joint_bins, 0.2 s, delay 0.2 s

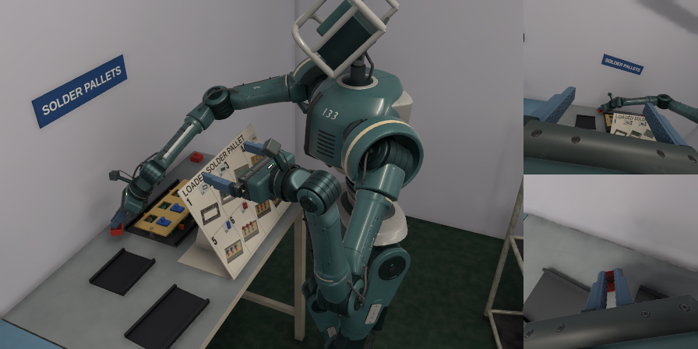R joints 79 22 -108 57 52 -40 -113, 706 -191 78, 65 -5 -76, -8 -100 0, 13. L joints 38 34 30 121 -83 91 -4, 409 276 512, 60 -80 -7, -79 -60 10, 110. Torso joints 497. Base. Camera 536 1130 1041, -18 -82 -55, -97 24 -4

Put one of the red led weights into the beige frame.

126 137 130 156 119 87 173 0 128 128 128 128 128 128 128 255 128 128 128 128
